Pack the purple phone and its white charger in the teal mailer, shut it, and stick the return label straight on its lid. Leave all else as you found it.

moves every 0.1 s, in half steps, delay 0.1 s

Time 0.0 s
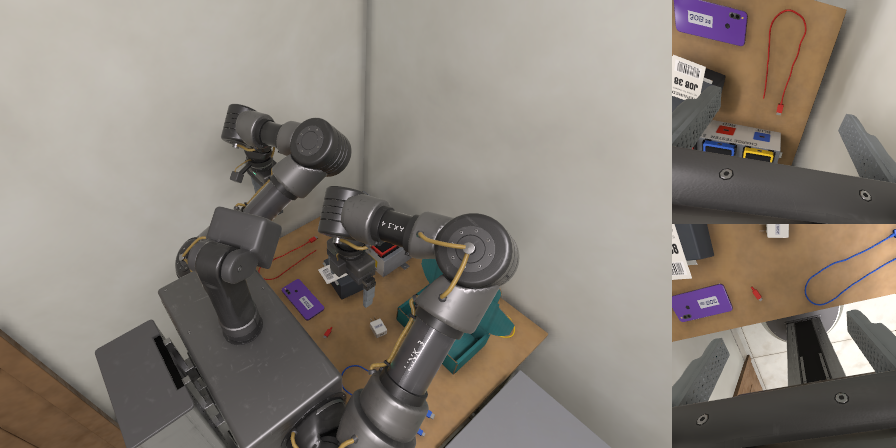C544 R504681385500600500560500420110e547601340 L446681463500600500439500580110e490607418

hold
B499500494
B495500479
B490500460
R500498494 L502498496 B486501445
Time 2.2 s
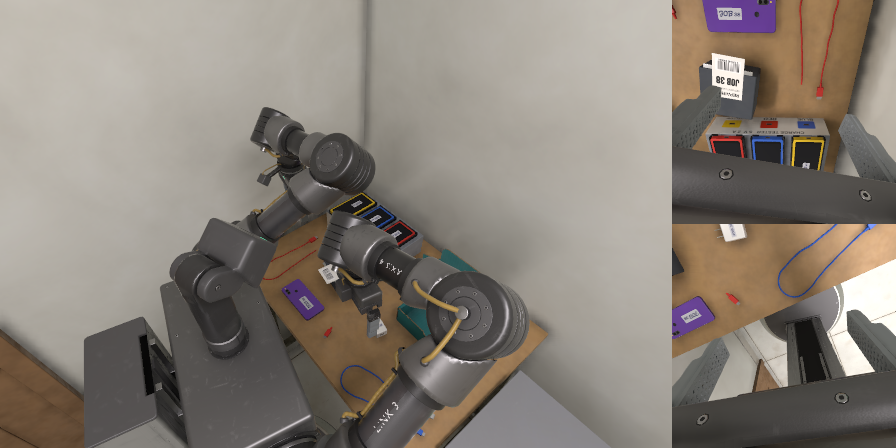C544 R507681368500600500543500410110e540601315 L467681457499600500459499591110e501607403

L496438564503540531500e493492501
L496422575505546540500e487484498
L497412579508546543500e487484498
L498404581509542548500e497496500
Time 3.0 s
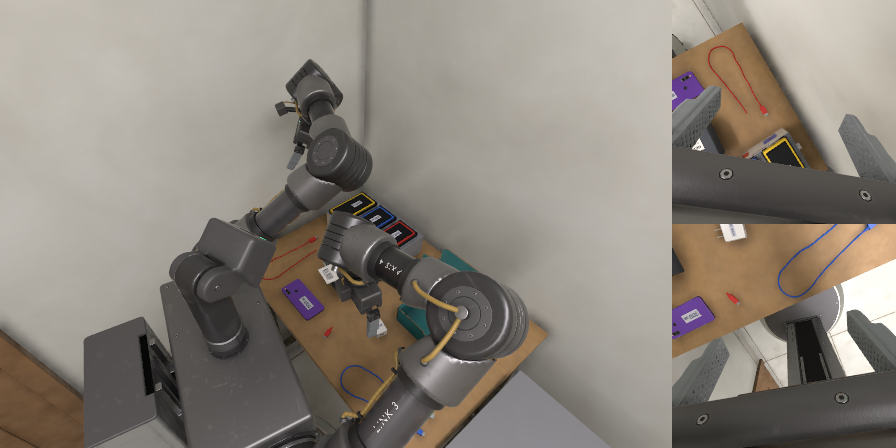C544 R507681368500600500543500410110e540601315 L467649484452586520514485598110e500606405

L516382562524516556500
L522378557527510556500
L530378551532506556500
L536376543537502555500e530564538
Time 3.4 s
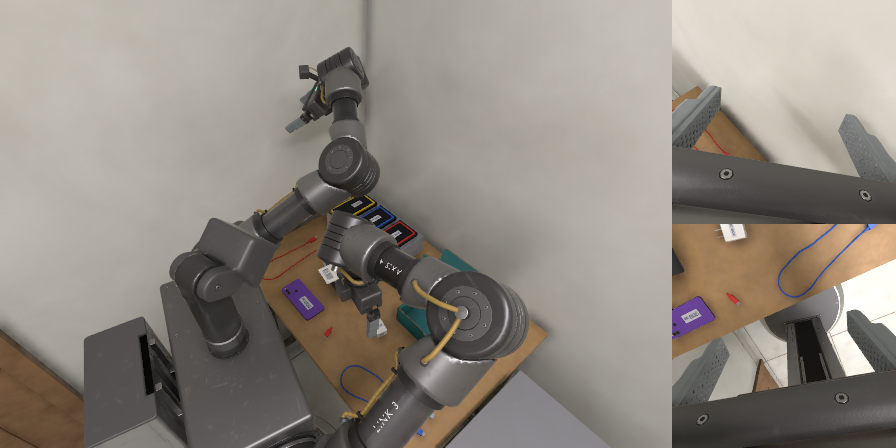C544 R507681368500600500543500410110e540601315 L470626496428559537531480593110e505614409

L541376533541500554500
L545376525545496553500
L550378515550494552500
L553384507553494550500
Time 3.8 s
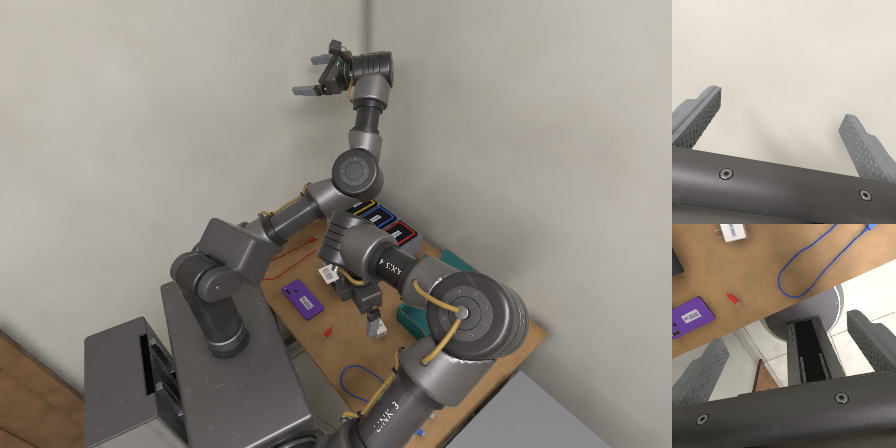C544 R507681368500600500543500410110e540601315 L478602504414518547541469586110e510625417

L560388499554494548500
L562392489556494547500
L563394481560494546500
L565402471562496547500
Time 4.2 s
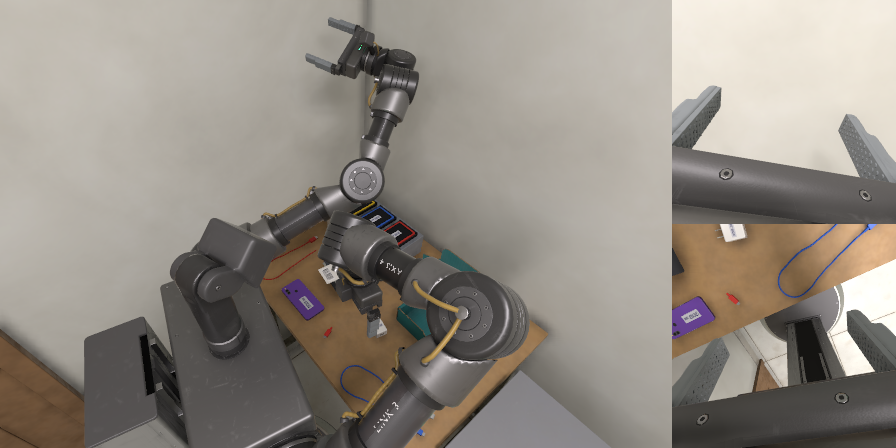C544 R507681368500600500543500410110e540601315 L489580504413474542549455575110e511636426

L567406464562496547500
L570412453562496547500
L570418443560496546500
L572426433559496547500
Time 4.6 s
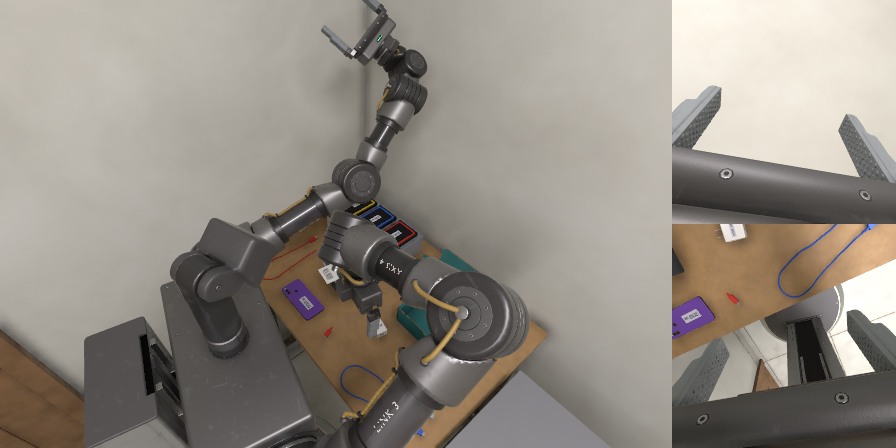C544 R507681368500600500543500410110e540601315 L502561497426436520563445556110e508643437

L574434426559496547500
L577444418557494548500e466496550
L578456413554490548500e467490541
L580470406553488550500
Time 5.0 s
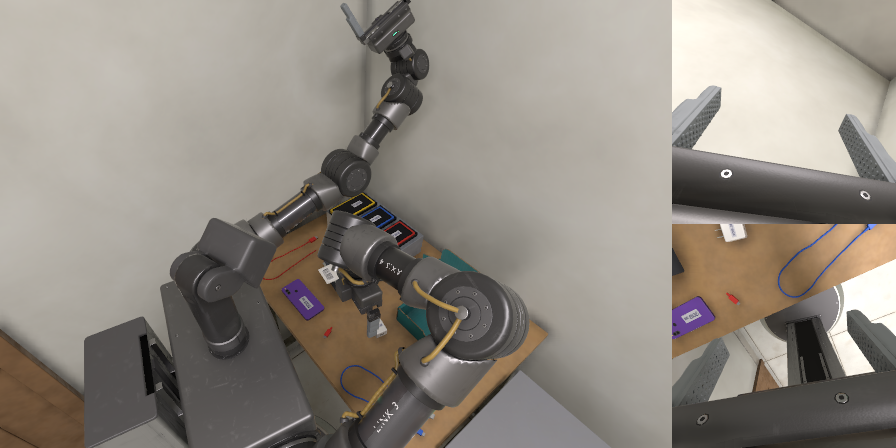C544 R507681368500600500543500410110e540601315 L517548484450414489578450537110e502643447

L580482403552486548500
L583498400552484545500
L582514401550482544500
L583532400549480542500
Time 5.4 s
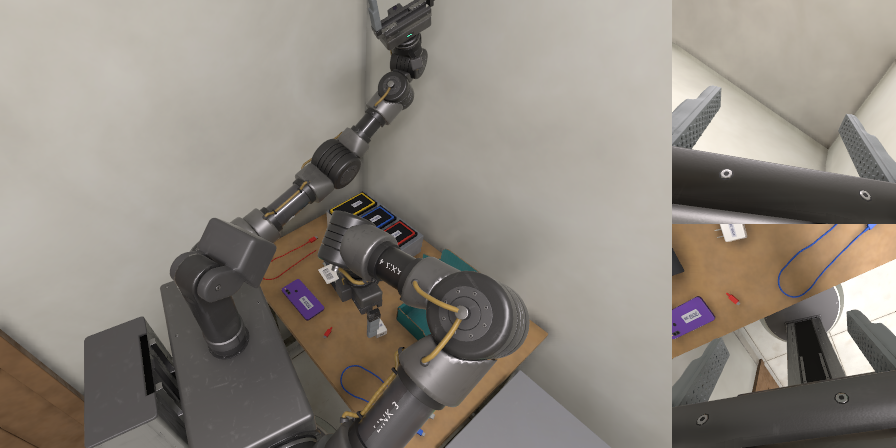C544 R507681368500600500543500410110e540601315 L533544466480413456589465530110e496641454

L580546403548480541500
L578562407549478539500
L572576412550478537500
L566592420551478532500
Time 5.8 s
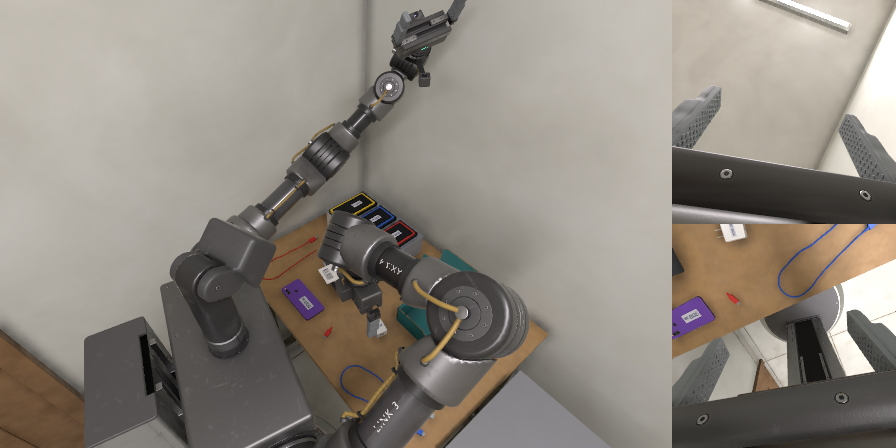C544 R507681368500600500543500410110e540601315 L548552447509430430592479533110e489641461

L560604428552478530500
L553612436550478528500
L547620444552480527500
L536628453552482524500
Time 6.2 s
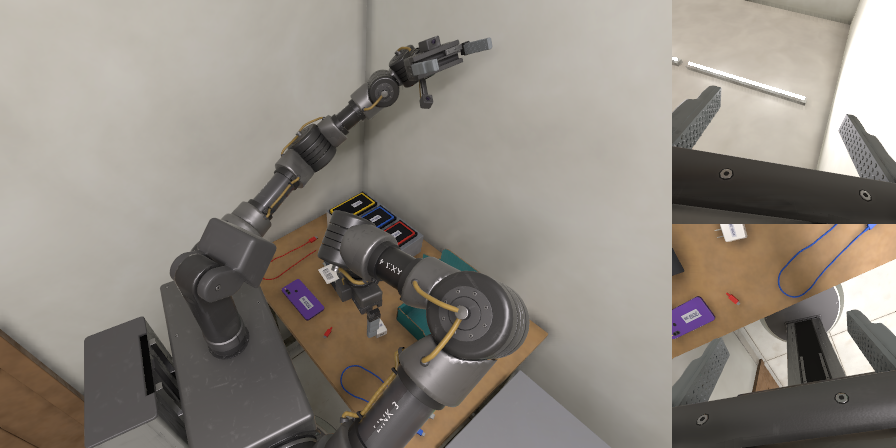C544 R507681368500600500543500410110e540601315 L560571434533460414590485541110e480638467

L527632461554484523500
L518638469552488521500
L507636478551490520500e456450504
L500640484552494518500
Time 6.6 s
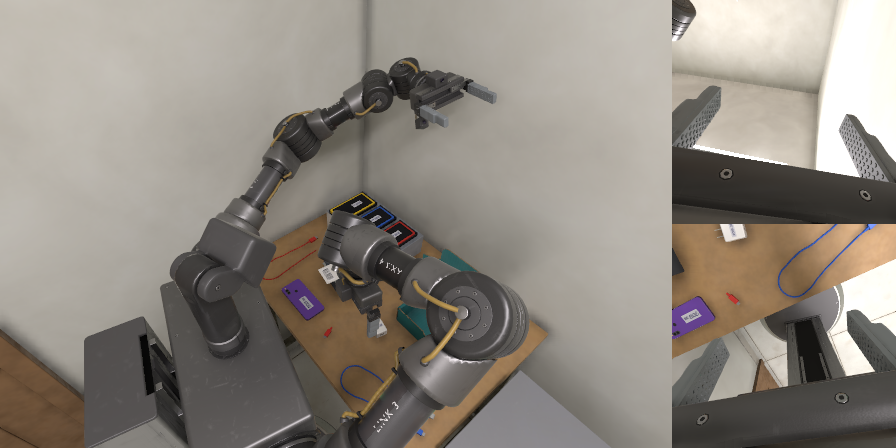C544 R507681368500600500543500410110e540601315 L566596426546496411588484545110e471632471

L491636492552496518500
L483636496552500518500
L476636502554502517500
L467634507555504519500
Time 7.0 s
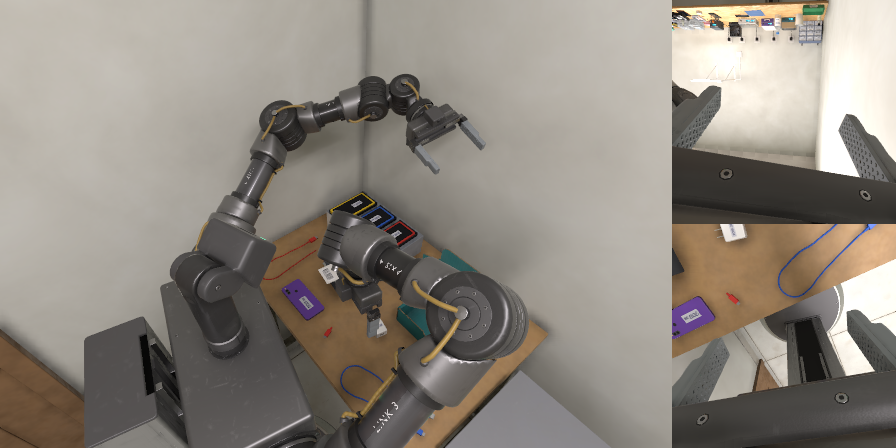C544 R507681368500600500543500410110e540601315 L565624424547532418588479542110e463622470

L461628513554508520500
L455624518554510520500
L449620523554514520500e500452463
L441614527552516521500e508462467
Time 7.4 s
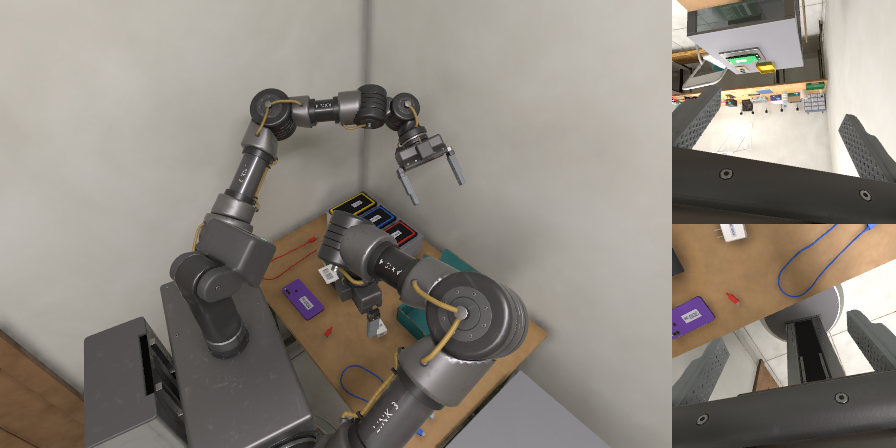C544 R507681368500600500543500410110e540601315 L557650426537565433593477529110e460611464

L435608532554520523500e517470464
L433600536552522524500e523474462
L435588535549522524500e527482467
L447566527538518520500e525490476
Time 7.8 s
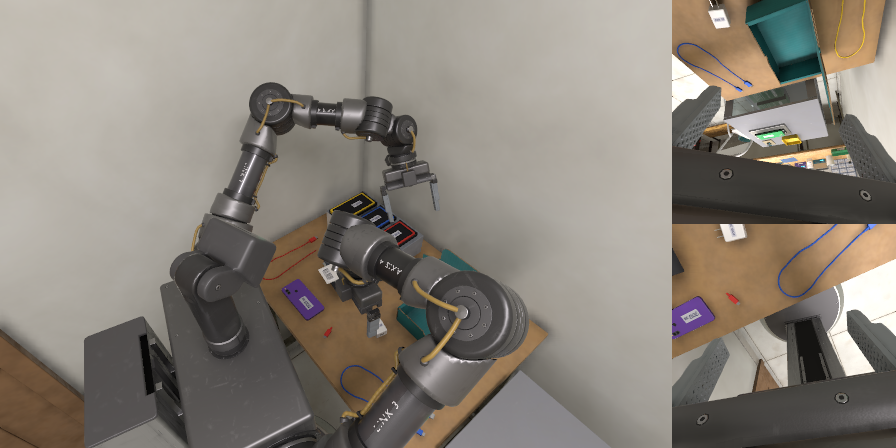C544 R507681368500600500543500410110e540601315 L545671433519588457598484510110e462605458

L463542521527512514500e520496486
L481520511515506508500e512500492
Le507500496
hold
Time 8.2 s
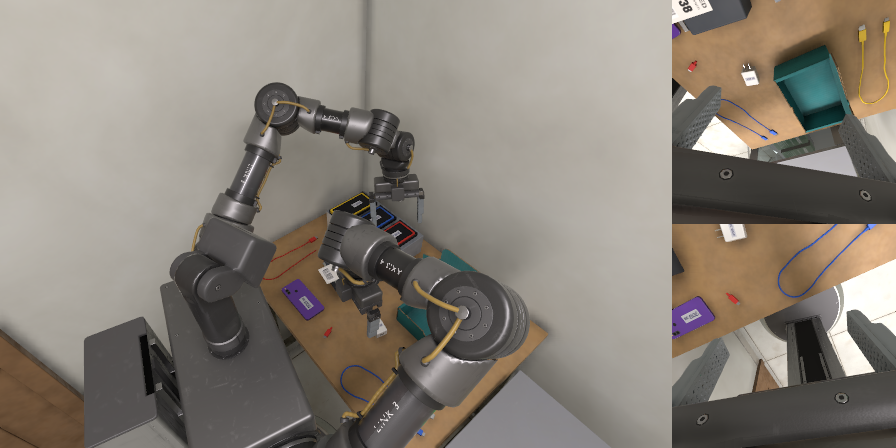C544 R507681368500600500543500410110e540601315 L537681437506597475600493499110e466604455

hold
L502500499
hold
L499502498499502498500
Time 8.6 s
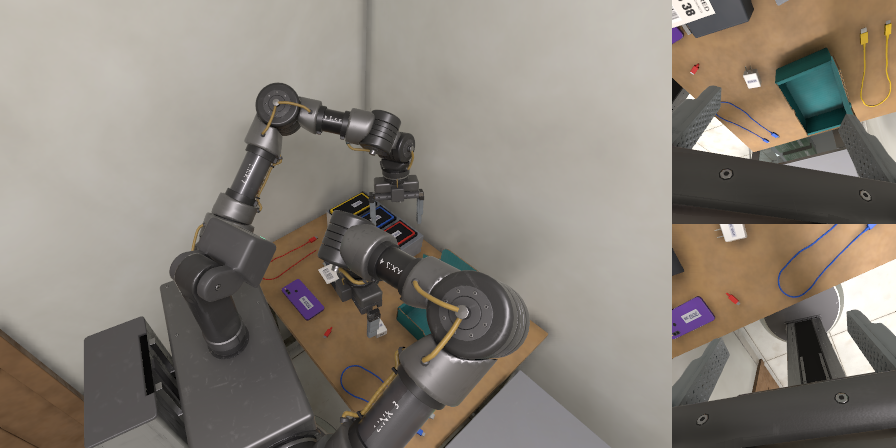C544 R507681368500600500543500410110e540601315 L537681437506597476600494499110e466604454

L493508495502510493500
L484518490505524488500e482516526
L470530483512544480500e472534545
L462538480516562473500e465542554
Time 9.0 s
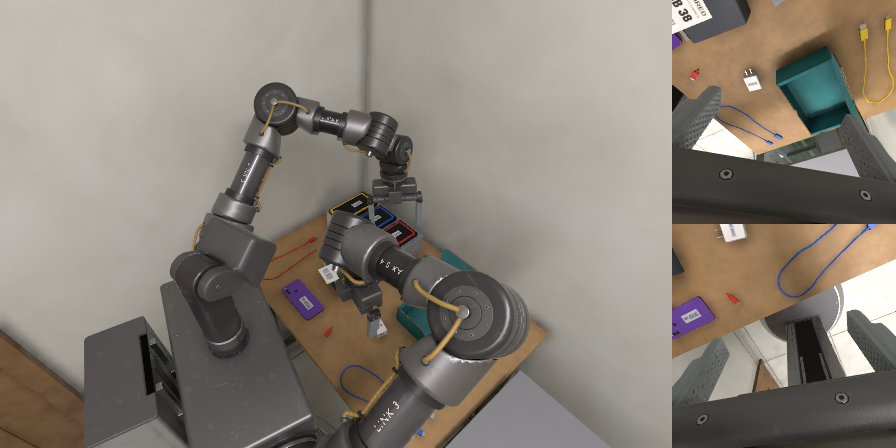C544 R507681368500600500543500410110e540601315 L536683436508597477599490491110e464605457

L458538478521578469500e461526541
L459532477525586471500
L465524475528590474500
L474516472529592475500
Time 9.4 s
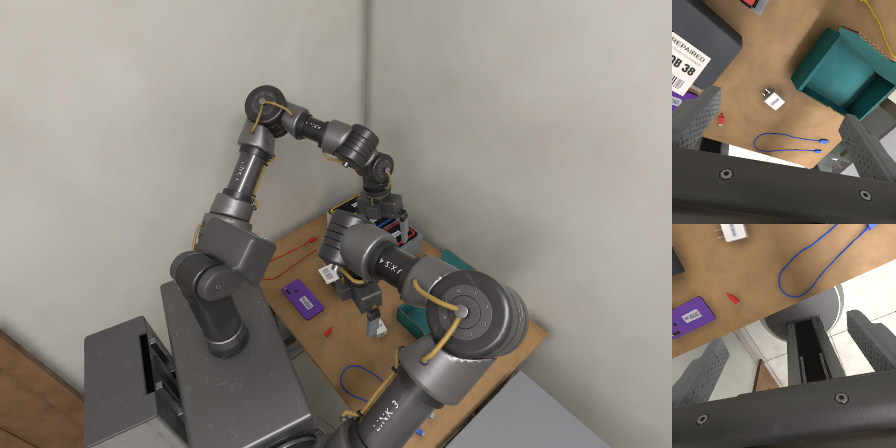C544 R507681368500600500543500410110e540601315 L528690432517597484579477444110e457610465

L481510474528592481500
L486506478530594485500e500480484
L492502478531594490500e509476477
L497500479530596492500e515476471
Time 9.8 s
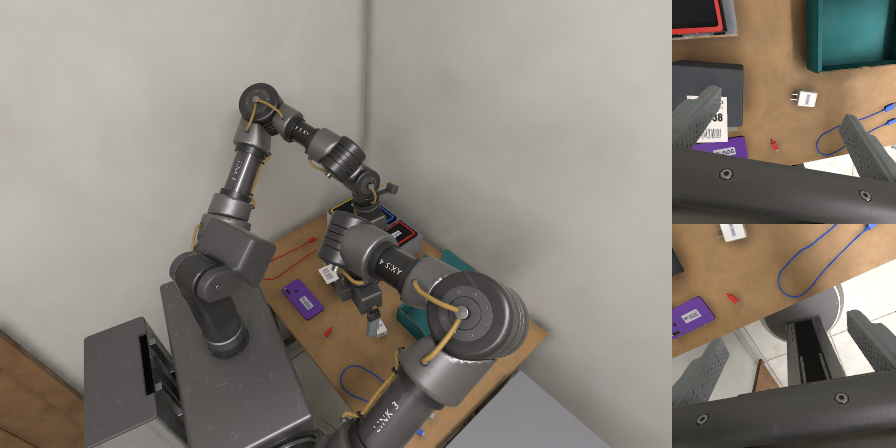C544 R507681368500600500543500410110e540601315 L523693427523597491526485405110e455608464

L502500477528596499500e524480469
L506504479527596504500e531482468
L512506480524596506500e538484465
L517508480522594507500e543486464
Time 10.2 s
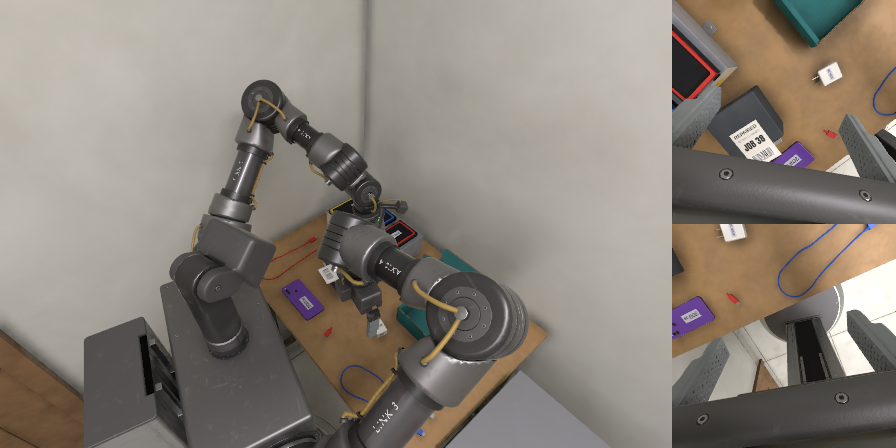C544 R507681368500600500543500410110e540601315 L523693423520598496461504408110e459604458

L521510482519594510500e547490460
L525512484515594514500e553496460
L529514488511592517500e559512468
L532514491509584516500e559516468
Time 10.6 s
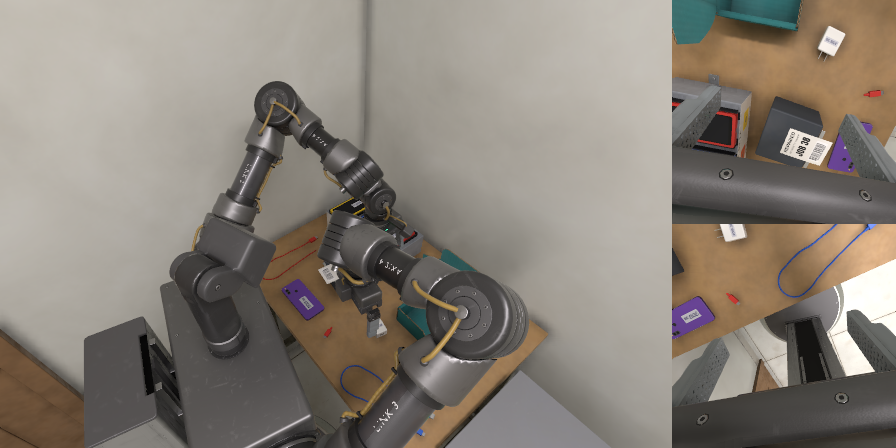C544 R507681368500600500543500410110e540601315 L527695420511599499413509451110e469602450

L527512495505564515500
L520508496502544512500
L510504497502522506500
L503500497501508502500
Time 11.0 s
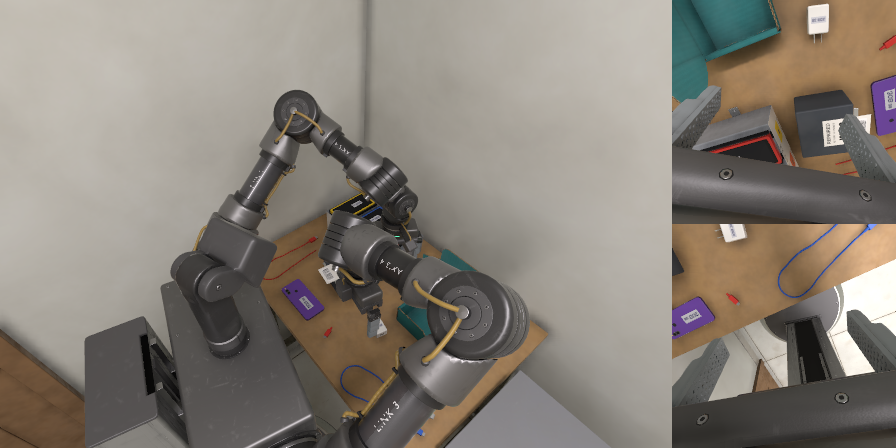C544 R507681368500600500543500410110e540601315 L533697418500600500400500496110e478604444

hold
hold
hold
B501500504
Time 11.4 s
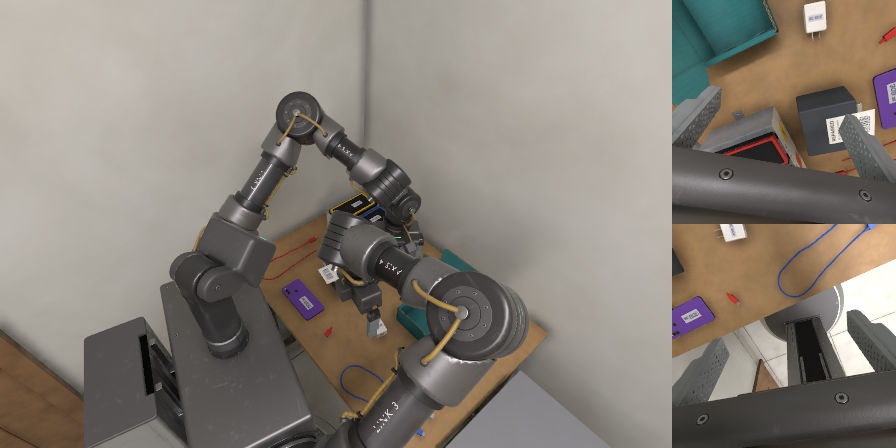C544 R507681368500600500543500410110e540601315 L533698418500600500400500499110e479604443

L500500500 B504500516
B508500534
L500502506 B512501552
L498502507 B515501564
